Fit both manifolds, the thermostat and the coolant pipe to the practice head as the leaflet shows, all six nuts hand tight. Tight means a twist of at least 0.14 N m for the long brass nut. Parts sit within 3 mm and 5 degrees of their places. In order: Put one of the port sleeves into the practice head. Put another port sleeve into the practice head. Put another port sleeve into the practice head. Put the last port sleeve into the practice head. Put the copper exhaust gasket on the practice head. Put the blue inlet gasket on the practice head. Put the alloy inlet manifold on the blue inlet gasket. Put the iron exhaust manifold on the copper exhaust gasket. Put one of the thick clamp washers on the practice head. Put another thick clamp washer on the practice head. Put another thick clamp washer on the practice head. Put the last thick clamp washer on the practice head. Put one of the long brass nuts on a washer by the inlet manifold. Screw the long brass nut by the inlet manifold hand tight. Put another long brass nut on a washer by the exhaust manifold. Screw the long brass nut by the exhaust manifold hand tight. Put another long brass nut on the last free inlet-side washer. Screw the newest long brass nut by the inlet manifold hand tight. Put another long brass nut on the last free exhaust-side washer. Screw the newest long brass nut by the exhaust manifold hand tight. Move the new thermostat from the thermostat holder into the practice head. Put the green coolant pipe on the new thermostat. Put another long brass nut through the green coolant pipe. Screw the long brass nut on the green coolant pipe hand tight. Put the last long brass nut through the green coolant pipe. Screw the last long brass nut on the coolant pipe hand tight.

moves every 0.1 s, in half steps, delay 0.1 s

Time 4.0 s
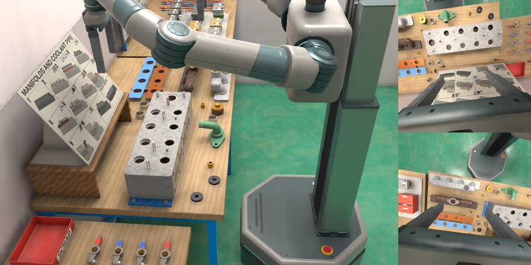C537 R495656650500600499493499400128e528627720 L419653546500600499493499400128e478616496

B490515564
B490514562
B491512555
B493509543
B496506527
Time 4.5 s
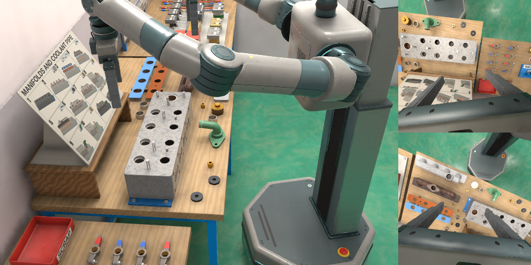C537 R486655616500600500515500401128e502627693 L435653498500600500515500401128e504616463

hold
hold
hold
hold
hold
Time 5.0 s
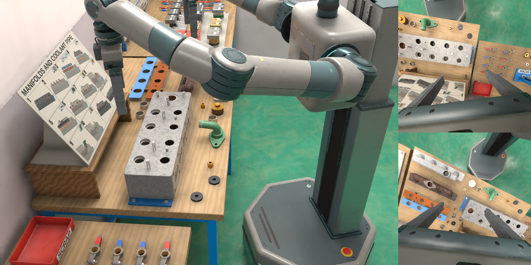C537 R485656612500600500518499402128e497627686 L438653493500600500518500402128e510616457

hold
hold
hold
R493478502e501484496 L513470495e510474504
R479468502500502500500e508468497 L531448487e525446493
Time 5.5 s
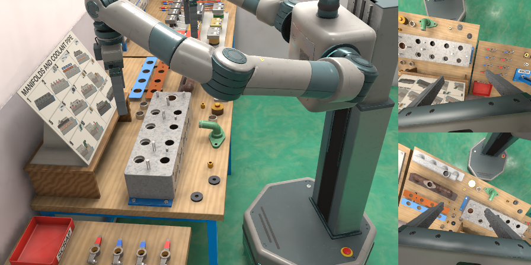C537 R485655612500600500518500402128e497627686 L438653492500600500518500402128e510616457

R458498505500510500500e517466508 L567454471e559434451
R438546508501516501500e522476517 L604486457501498501500e585440410
R420592511501524501500e519494520 L633518443e605462379
R406616511500528503460e505520513 L650536437501496499500e612490369
R399626513500532503460e490542505 L658544433501496499500e613514370
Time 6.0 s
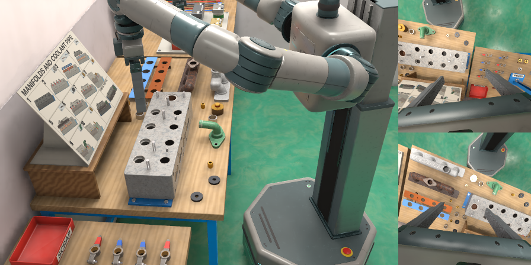C537 R474662613501600500509500400123e500622688 L455649485499600499519500402128e523605445

R397632515500534503460e480556498 L661546433503496497500e615528377
R399634516500536503472 L664546433503496497500e618536386
R399634516500536503500 L665546434501496496500e620542395
R399632516500534503500 L665544434500496497500e625546405
R399634516500534503500 L664544433500496497500
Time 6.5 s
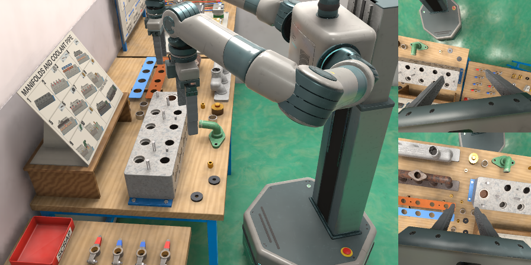C537 R452689616501600500484500401060e497631688 L487658472499600500522500402128e548609419

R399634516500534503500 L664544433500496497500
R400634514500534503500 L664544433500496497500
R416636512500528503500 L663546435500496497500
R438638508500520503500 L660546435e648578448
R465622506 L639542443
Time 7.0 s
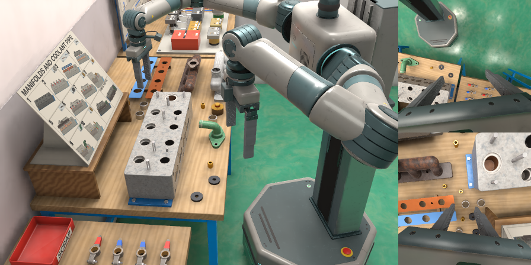C537 R433716619502600500463500407060e491644682 L520668458499600500524500403128e576622403

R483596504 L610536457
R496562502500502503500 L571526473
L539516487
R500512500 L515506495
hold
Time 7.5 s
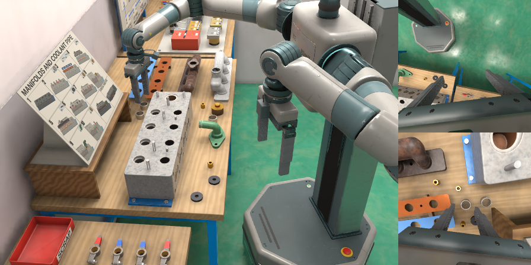C537 R429732620501600500459500409060e489653679 L537674451499600500525500403128e597634397

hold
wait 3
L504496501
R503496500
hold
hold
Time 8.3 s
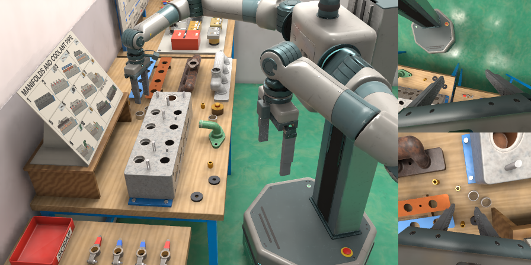C537 R429732619500600500459500409060e489653679 L538674451500600500525500403128e597634397

R501498501
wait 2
R511502488500482500500e495494493
R521504474500462500500
R531508458500442500500
R533512452500434500500
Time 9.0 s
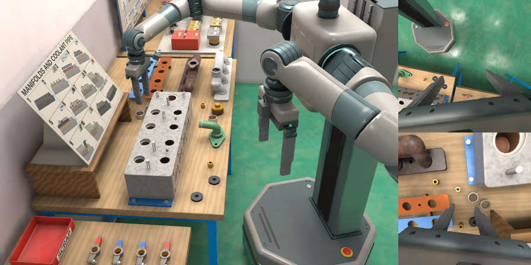C537 R431732618500600500467500406060e489653679 L538674451500600500525500403128e597634397

R529526459500444500500
R521540471500460500500
R513544485500478500500
R505538494
R501522499
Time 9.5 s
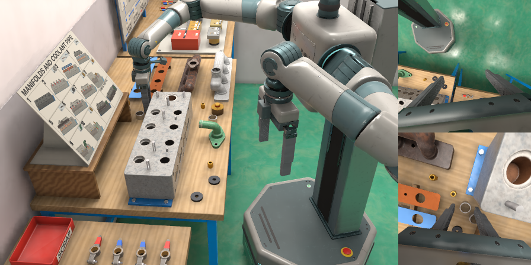C537 R436738610500600501502501400060e487655676 L538674451500600500525500403128e597634397

R503510500499498501460
R503502500499500501460
R501500501500500500460
R501498501500500500490
R501498501500500500490
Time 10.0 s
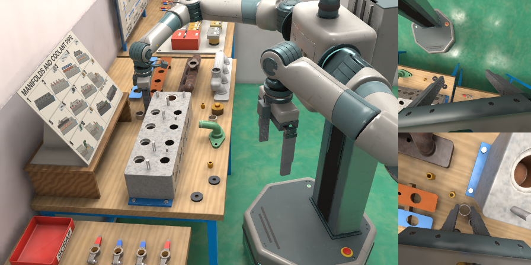C537 R436741610500600500503500400035e487657676 L538674451500600500525500403128e597634397

R501498501500500500490
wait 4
R501472501500502500500
R501440501500506500500
R501400501499520501500
R503372500500534500500e502438504 Le497498500
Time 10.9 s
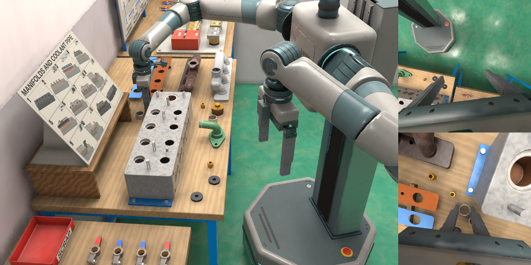C537 R436738610500600500502500400035e487655676 L538674451500600500525500403128e597634397

R504352496500548500500e500428497
R506344487500554500500e497422489
R515356460499560499500
R525376428499560499500
R536418395500562500500
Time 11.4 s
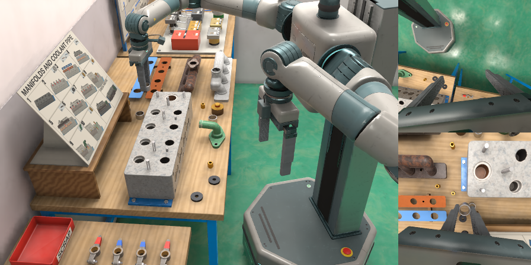C537 R436710608499600500471500404035e487641676 L538674451500600500525500403128e597634397

R544458369500562500500
R547492356500562500500
R549514355500558500500e457492393
R542534373499544499500e465502405
R534550401499530499500e471516419
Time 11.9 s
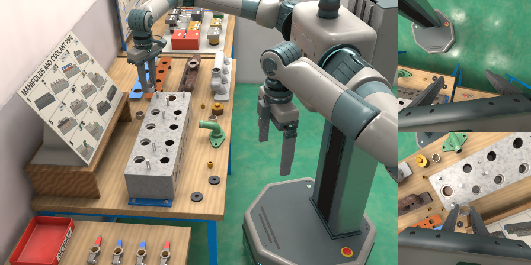C537 R444701582500600501433500426035e480635659 L538674451500600500525500403128e597634397

R523556440
R511552473
R505536491499502501500
hold
hold
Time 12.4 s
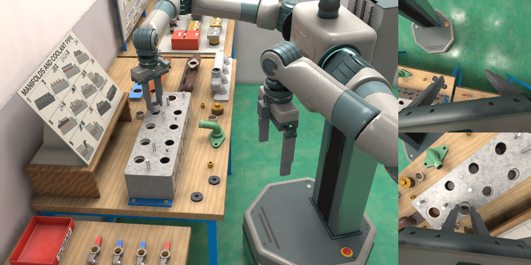C537 R449711569501600500424501436035e476639649 L538674451500600500525500403128e597634397

hold
hold
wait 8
R502498504
hold
hold
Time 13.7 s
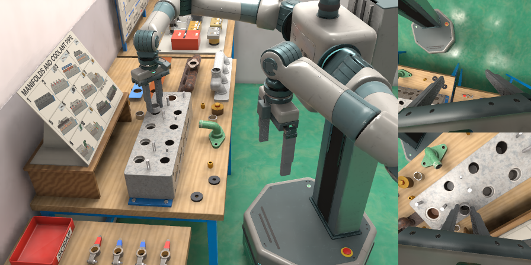C537 R449712569500600500424500435035e476639649 L538674451500600500525500403128e597634397

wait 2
R502500504
hold
R500504506
R500508503
R500510503
R501510501
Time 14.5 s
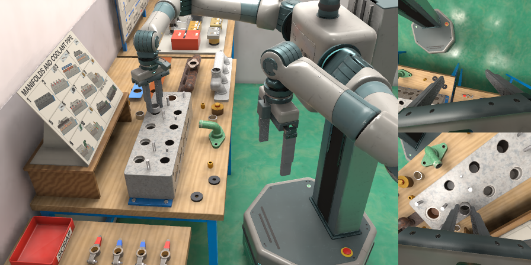C537 R449713569500600500424500435035e476640650 L538674451500600500525500403128e597634397

R501510501
R501510501
R503512503
R502510504
hold
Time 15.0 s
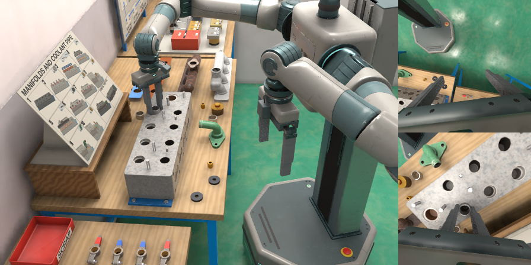C537 R448715569500600500424500435035e476641649 L538674451500600500525500403128e597634397

R501498501500500500500
hold
hold
hold
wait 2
R503498503500500500515
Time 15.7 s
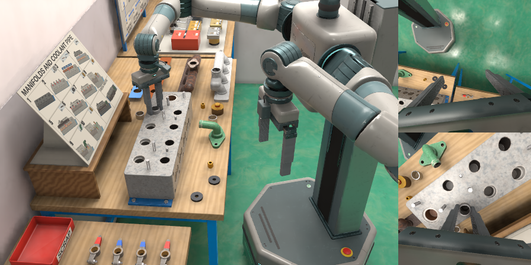C537 R448715569500600500424500436035e476641649 L538674451500600500525500403128e597634397

hold
hold
hold
hold
R500478503500502500500
R500448506500504500500
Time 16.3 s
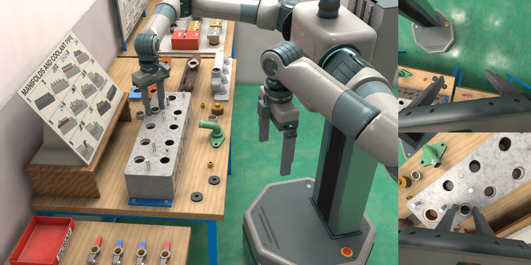C537 R449715569500600500424500436050e476641649 L538674451500600500525500403128e597634397

R491418524500522500500
R481404550500546500510
R466428585500568500500
R454468610499580501500
R446508627500584500500
